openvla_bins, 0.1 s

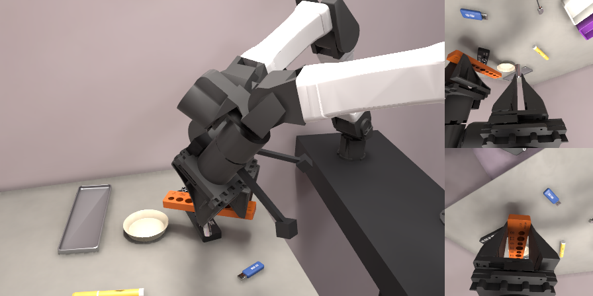R 45 115 857, -15 85 50, -28 45 -85, 42. L -27 113 691, -49 56 66, -57 37 -74, 10. Camera 589, 0 -89 -46

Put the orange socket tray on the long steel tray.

126 127 128 128 110 119 108 128 128 128 128 128 128 0
